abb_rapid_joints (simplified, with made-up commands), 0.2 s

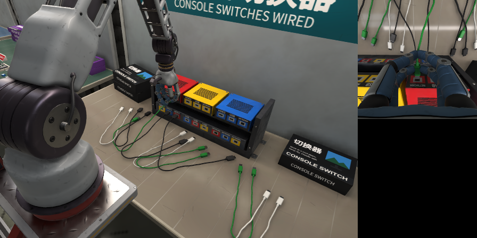R joints -14 44 105 -3 30 -74, 716 128 967, 2 -2 -100, -1 100 -2, 0, tips 18 -3 146, 18 6 146, -18 11 145, -18 -12 145. Torso joints 564. Base. Camera 66 -386 1481, 66 46 -59, 58 -81 2
MoveAbsJ [-14.1,44.1,105.4,-3.1,30.1,-73.6], v10, fine, tool0;
g_MoveTo 0.0;
Set_thumb [18.4,-2.9,146.0];
Set_index [18.4,5.5,146.1];
Set_middle [-18.4,11.3,144.6];
Set_ring [-18.4,-12.3,144.5];
Set_torso [564.4];
Set_base [0.0,0.0,0.0];

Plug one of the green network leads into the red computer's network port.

MoveAbsJ [-14.0,44.4,104.6,-3.1,30.6,-73.8], v30, fine, tool0;
Set_thumb [18.4,35.9,113.4];
Set_index [18.4,-45.2,96.9];
Set_middle [-18.4,-37.1,102.6];
Set_ring [-18.4,36.6,103.6];
